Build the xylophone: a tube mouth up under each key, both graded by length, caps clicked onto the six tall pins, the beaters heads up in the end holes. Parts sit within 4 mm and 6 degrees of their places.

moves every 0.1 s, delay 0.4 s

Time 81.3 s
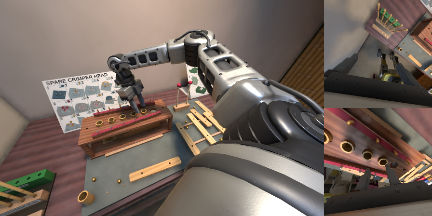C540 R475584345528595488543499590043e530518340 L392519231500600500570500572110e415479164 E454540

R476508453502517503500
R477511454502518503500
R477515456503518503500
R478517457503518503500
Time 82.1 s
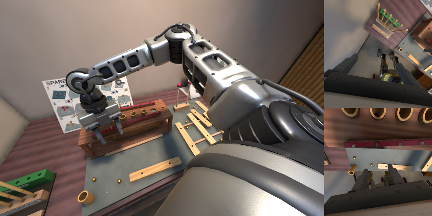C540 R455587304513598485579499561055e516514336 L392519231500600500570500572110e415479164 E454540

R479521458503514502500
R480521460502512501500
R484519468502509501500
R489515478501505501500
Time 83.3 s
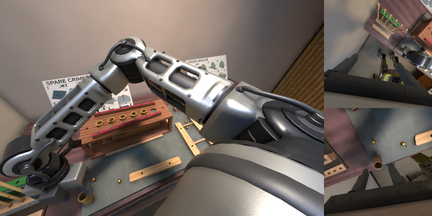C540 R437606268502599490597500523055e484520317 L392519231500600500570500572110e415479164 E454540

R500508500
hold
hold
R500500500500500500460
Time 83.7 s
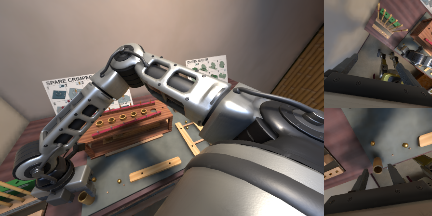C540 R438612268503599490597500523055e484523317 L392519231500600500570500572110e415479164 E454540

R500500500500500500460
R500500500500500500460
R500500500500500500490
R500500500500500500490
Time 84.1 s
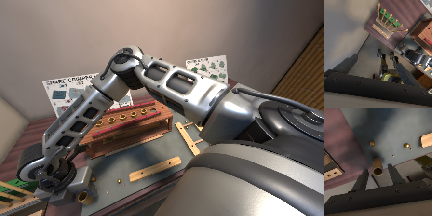C540 R438614268503599490597500523055e483525316 L392519231500600500570500572110e415479164 E454540

R500500500500500500490
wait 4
R502490503
R505479509
R513473522500499500500
R521472533500498500500
R524471539500498500500
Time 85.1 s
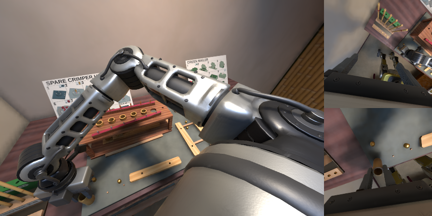C540 R438614268503599490597500523028e483525316 L392519231500600500570500572110e415479164 E454540

R524470541500498500500
R524470540500498499500
R524470540500497499500
R525470541500497499500
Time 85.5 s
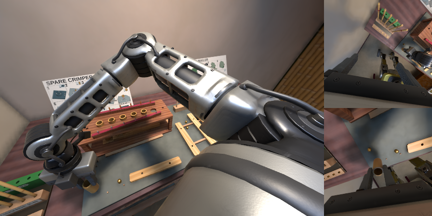C540 R443603277502600490597500524028e492517324 L392519231500600500570500572110e415479164 E454540

R525471541500497500500e544487510
R525472541500497500500e543490507
R525472541500497499500
R525474543500497499500
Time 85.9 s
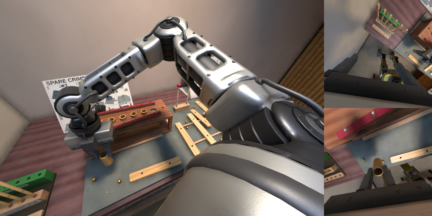C540 R453590295502599490596500528028e511511333 L392519231500600500570500572110e415479164 E454540

R526477544501497500500
R527482545501497500500
R527486546
R528494547500498499500
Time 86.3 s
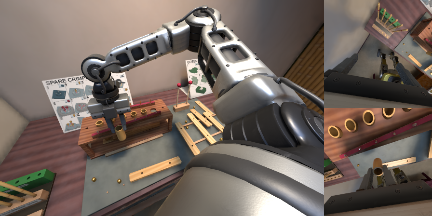C540 R464577313503599490595500532028e530506337 L392519231500600500570500572110e415479164 E454540

R528503547500497499500e524507499
R528511546
R525516543501498500500
R518522530
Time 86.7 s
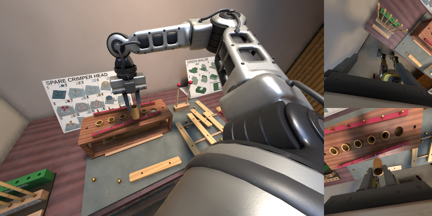C540 R476569332503599490593500536028e546508338 L392519231500600500570500572110e415479164 E454540

R510523516
R504515506
R500505502
hold
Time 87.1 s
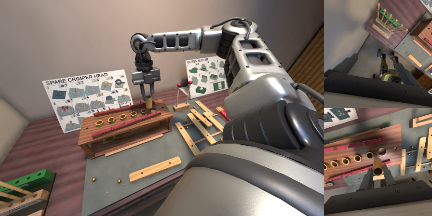C540 R488573352504599490592500539028e555513338 L392519231500600500570500572110e415479164 E454540

hold
hold
hold
R500501499
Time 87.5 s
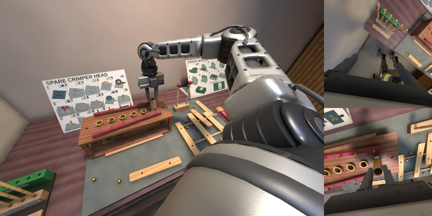C540 R491579356504599491592500539028e556516338 L392519231500600500570500572110e415479164 E454540

R500504499499500500500
R500507500
R500509500
R500513500
R500516500
R500520500
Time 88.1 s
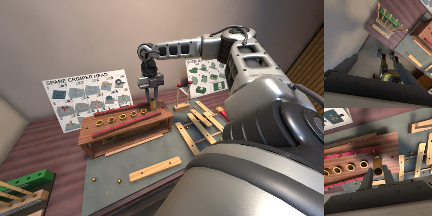C540 R491580356504599490592500539028e556516339 L392519231500600500570500572110e415479164 E454540

R500523500
R501520500
R501513500
R500506500
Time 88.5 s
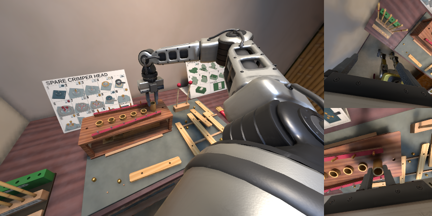C540 R490586356504599490592500539028e556518339 L392519231500600500570500572110e415479164 E454540

hold
hold
R500500500500500500514
hold
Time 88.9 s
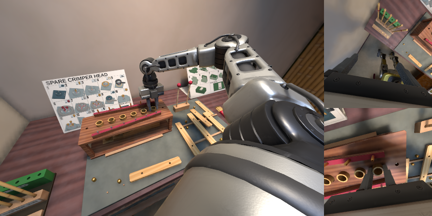C540 R491593356504599490592500539028e555521340 L392519231500600500570500572110e415479164 E454540

hold
hold
R500497500
R502486500
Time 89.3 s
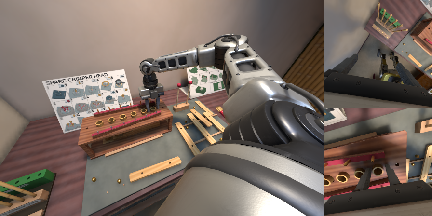C540 R491594356504599490592500539042e555521340 L392519231500600500570500572110e415479164 E454540

R507474500e510490496
R523473498501500500500
R539480496502500500504
R550496495502501501500
R552509495
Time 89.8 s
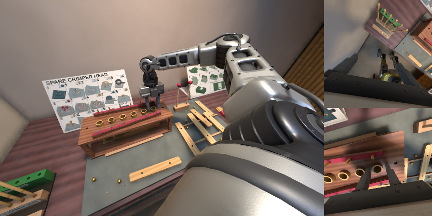C540 R491590356504599490592500539042e555520339 L392519231500600500570500572110e415479164 E454540

R551518495501501501500
R550522495502501500500
R549525495503501500500
R549526496
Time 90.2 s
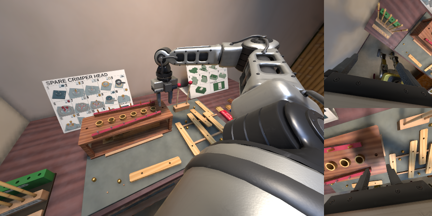C540 R509584354503600493592500539046e571522334 L392519231500600500570500572110e415479164 E454540

R548527496502500501500
R547528496502501501500
R547528496502501501500
R544528496
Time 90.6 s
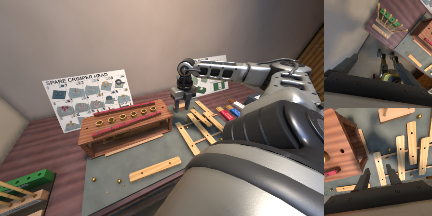C540 R530594352502600496593500537046e590534322 L392519231500600500570500572110e415479164 E454540

R531528497501500500500
R516525499e504505490
R506515500501500500500
hold
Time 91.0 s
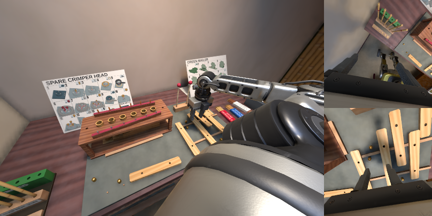C540 R551606351500600499593501537046e603543305 L392519231500600500570500572110e415479164 E454540

hold
hold
R500510499
R500519499
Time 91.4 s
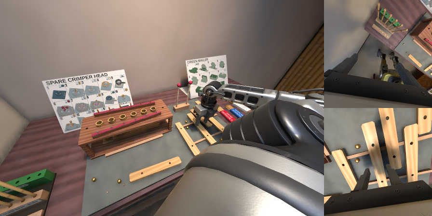C540 R557615350500600500593501537046e606545298 L392519231500600500570500572110e415479164 E454540

R501519499500500499500e498491508
R500514500e498491508
R500508500e498496505
R500503500e500498501
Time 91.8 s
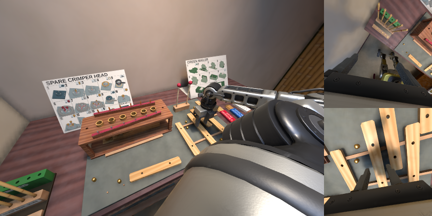C540 R557617350500600500593500537046e606545299 L392519231500600500570500572110e415479164 E454540

hold
hold
hold
R500500500500500500460
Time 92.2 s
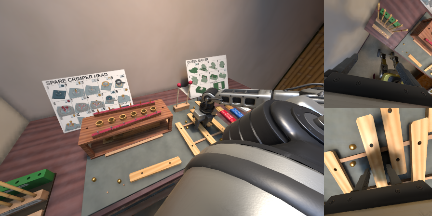C540 R558622350501600500593500537046e605542301 L392519231500600500570500572110e415479164 E454540

R500500500500500500460
R500500500500500500467
hold
hold
hold
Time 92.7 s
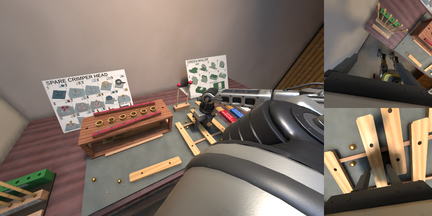C540 R558622350500600500593500537033e605542302 L392519231500600500570500572110e415479164 E454540

R499490500
R497479499
R488469494
R478463489e500501500
R471462486e497500506
R466463485e493497514
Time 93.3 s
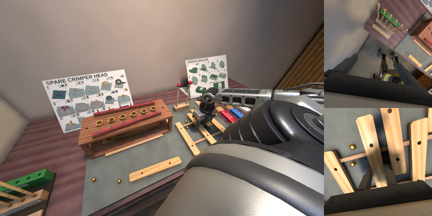C540 R557621350500600500593500537033e605542301 L392519231500600500570500572110e415479164 E454540

R463466485e489494521
R461469486e485493526
R458472487e479489532
R456474488
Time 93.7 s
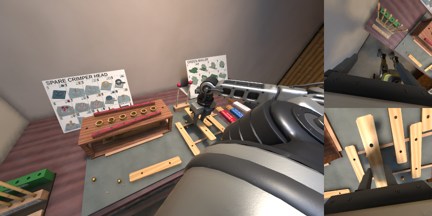C540 R551608346500600500593500537033e605542301 L392519231500600500570500572110e415479164 E454540

R454477489500499500500
R453480490
R451484491
R450487492
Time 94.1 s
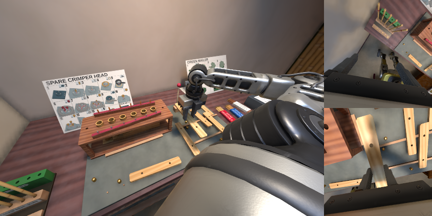C540 R535594340501600500593499537033e599538312 L392519231500600500570500572110e415479164 E454540

R449491494499499501500
R448493496e448478522
R448497497e447478517
R448498497e447484513
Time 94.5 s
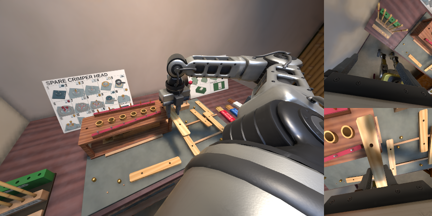C540 R512583335501600500593499537033e583529328 L392519231500600500570500572110e415479164 E454540

R448499498e447490509
R447500498500499500500e446492505
R447500498
R448500497
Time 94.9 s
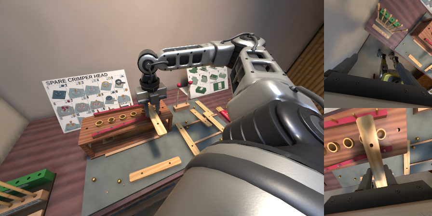C540 R489580333501600499592500538033e561519338 L392519231500600500570500572110e415479164 E454540

R448500498
R448500498
R448500498
R450500499501499501500
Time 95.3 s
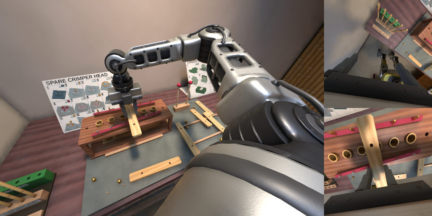C540 R466580332501600499592499539033e537515340 L392519231500600500570500572110e415479164 E454540

R461502499
R473504500
R487503501
hold
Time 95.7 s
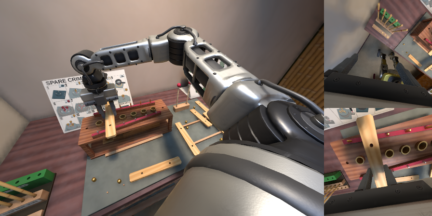C540 R443580331501600499592499539033e514516336 L392519231500600500570500572110e415479164 E454540

hold
hold
R500502500
R500504500
